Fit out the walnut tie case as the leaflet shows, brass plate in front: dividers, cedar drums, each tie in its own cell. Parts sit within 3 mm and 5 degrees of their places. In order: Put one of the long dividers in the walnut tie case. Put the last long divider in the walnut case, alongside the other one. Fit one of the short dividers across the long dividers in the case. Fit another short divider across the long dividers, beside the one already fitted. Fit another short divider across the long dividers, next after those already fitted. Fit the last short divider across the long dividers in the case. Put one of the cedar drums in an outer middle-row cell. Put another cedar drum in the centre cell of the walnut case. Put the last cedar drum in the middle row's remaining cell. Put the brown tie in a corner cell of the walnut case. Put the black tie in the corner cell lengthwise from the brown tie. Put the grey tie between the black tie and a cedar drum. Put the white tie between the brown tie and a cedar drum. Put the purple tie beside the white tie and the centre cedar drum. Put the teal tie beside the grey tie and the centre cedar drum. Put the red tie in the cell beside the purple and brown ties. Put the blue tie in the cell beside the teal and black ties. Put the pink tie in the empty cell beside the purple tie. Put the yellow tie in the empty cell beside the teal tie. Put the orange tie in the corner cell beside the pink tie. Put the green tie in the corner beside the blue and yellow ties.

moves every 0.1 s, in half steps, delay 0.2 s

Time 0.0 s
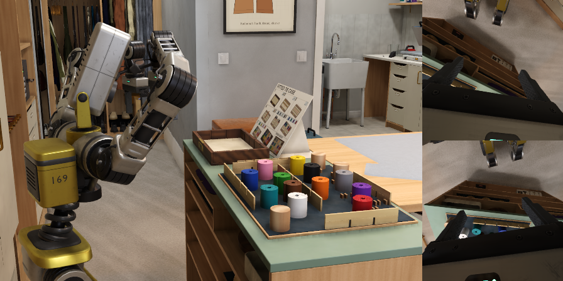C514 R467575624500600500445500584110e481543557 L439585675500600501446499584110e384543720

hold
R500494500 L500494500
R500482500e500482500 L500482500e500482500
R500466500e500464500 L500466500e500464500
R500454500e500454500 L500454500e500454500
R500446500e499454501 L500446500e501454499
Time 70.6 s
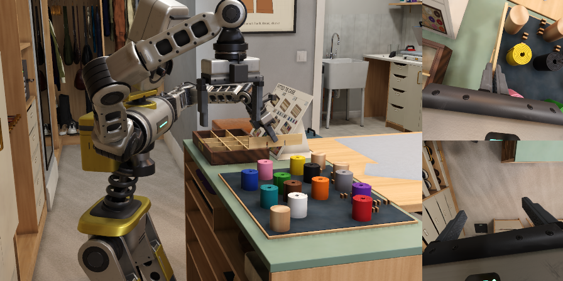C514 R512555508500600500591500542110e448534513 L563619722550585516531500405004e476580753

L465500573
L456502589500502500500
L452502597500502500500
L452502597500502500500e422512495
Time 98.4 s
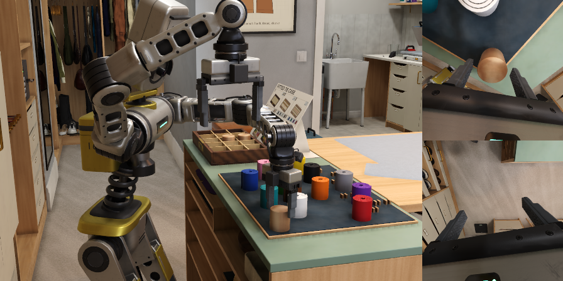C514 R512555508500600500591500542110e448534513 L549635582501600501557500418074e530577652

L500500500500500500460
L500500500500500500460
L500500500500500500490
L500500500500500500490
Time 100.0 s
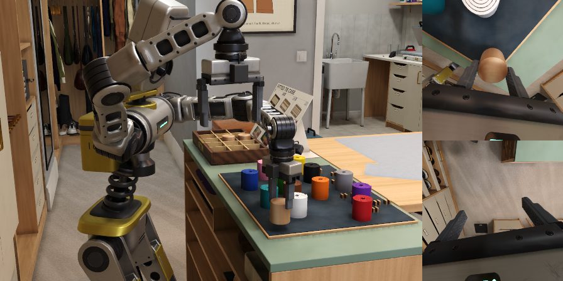C514 R512555508500600500591500542110e448534513 L549626584501600500557500418054e531571654

L478464595
L477488608
L476498609
L474500611
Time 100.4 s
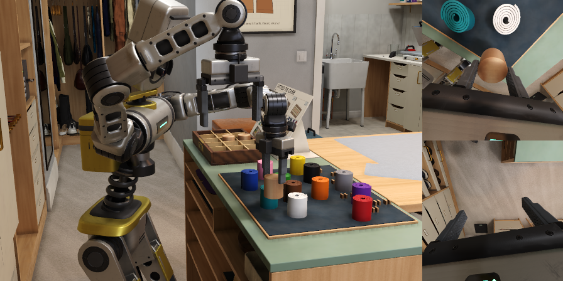C514 R512555508500600500591500542110e448534513 L545616602502600500557499418054e534566674

L474500611
L474502611
L474502611
L474500611
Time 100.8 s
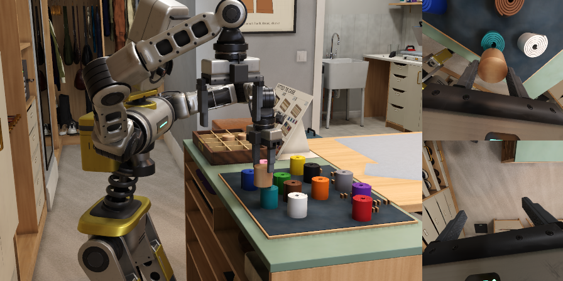C514 R512555508500600500591500542110e448534512 L540616625501600500557499418054e532566697

L474500611e453506608
L476500612e443506604
L476502612500500503500
L474502611
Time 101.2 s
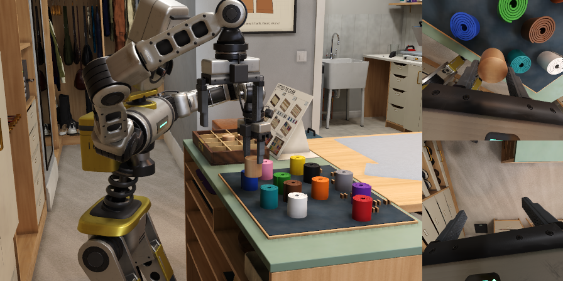C514 R512555508500600500591500542110e448534512 L534616649502600500557499418054e522568720

L476500609
L476500609
L474500611
L476500612
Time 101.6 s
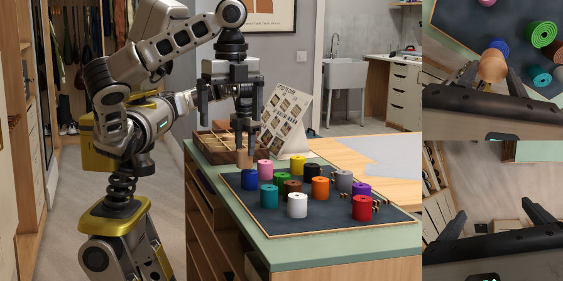C514 R512555508500600500591500542110e448534512 L529616672501600500557499418054e504573740

L477500611
L476502609
L476500609
L476500612
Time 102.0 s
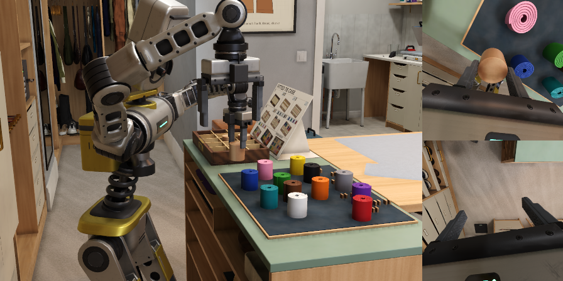C514 R512555508500600500591500542110e448534512 L524616696500600500557500418054e480579751

L476500612e401532509
L476500609e412528503
L477500608500500500500e416508498
L477500611e419482495
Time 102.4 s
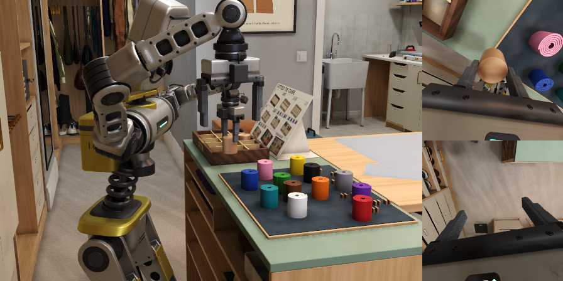C514 R512555508500600500591500542110e448534512 L519616719500600500557500418054e459585754

L476500612e427468492
L477500611e438458485
L477498611501498499500e451448486
L477498611e465458488
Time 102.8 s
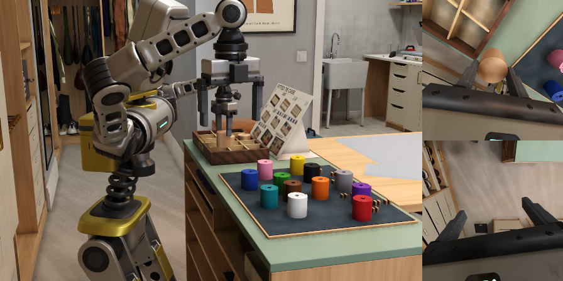C514 R512555508500600500591500542110e448534512 L513616743500600499557499418054e444579752

L477498611
L477500611
L477500611
L477500608
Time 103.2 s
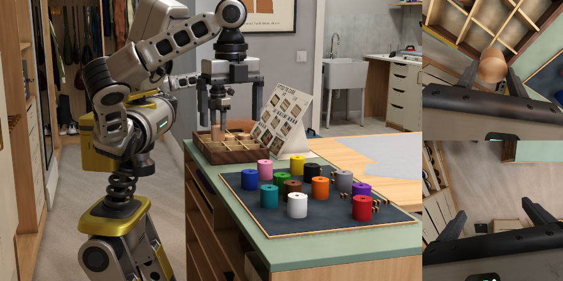C514 R512555508500600500591500542110e448534512 L508616766500600499558499419054e438573750

L479502602e523502507
L484504585e522504506
L488506559e519506506
L495504530
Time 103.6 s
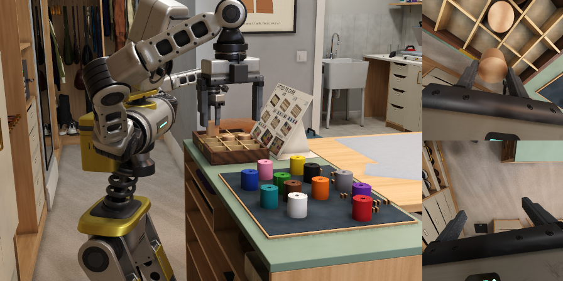C514 R512555508500600500591500542110e448534513 L503616788500600499558499419054e442573751

hold
hold
hold
hold
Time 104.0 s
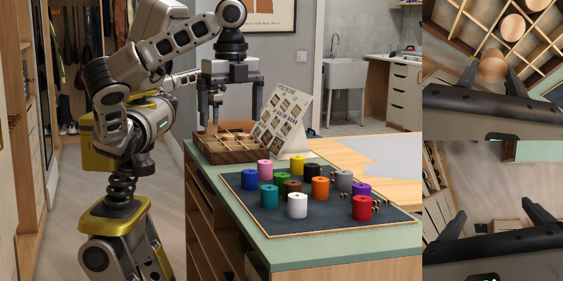C514 R512555508500600500591500542110e448534512 L502617792500600500558500419054e443573751

hold
L501500499
L503500500
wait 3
L500524503
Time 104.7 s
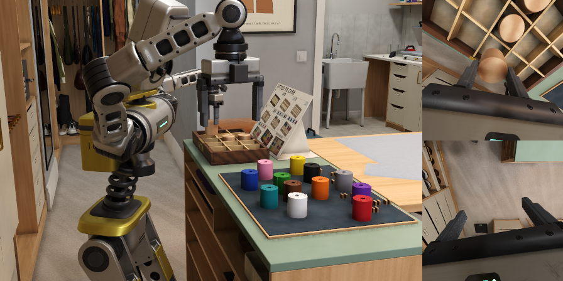C514 R512555508500600500591500542110e448534512 L503617791500600500558500419054e444573752

L503550505
L503566505
L501568501
L500556500
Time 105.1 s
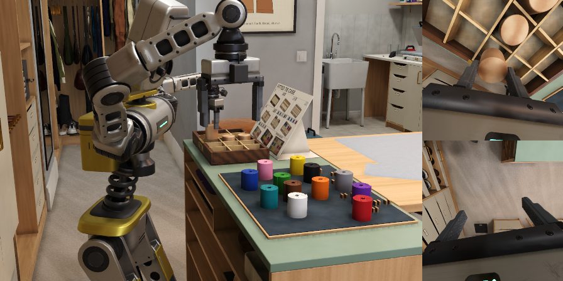C514 R512555508500600500591500542110e448534512 L503626792500600499558500419054e444574752

L500538500
L500520500
L500508500500500500511
L500502500
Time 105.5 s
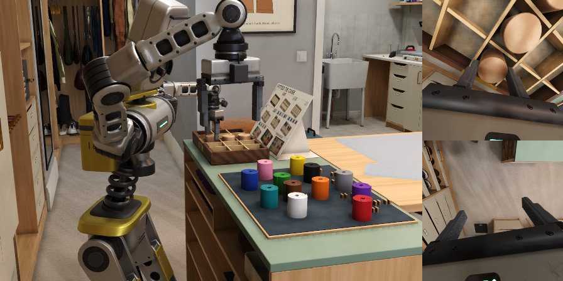C514 R512555508500600500591500542110e448534512 L503635792500600500558500419054e444575752

hold
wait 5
L497500500
hold
hold
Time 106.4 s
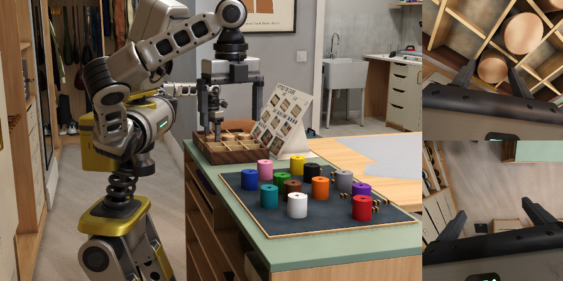C514 R512555508500600500591500542110e448534512 L503635792500600499558500418065e444575752

hold
L503474497e500502500
L506452487500500500505e496502499
L518450455
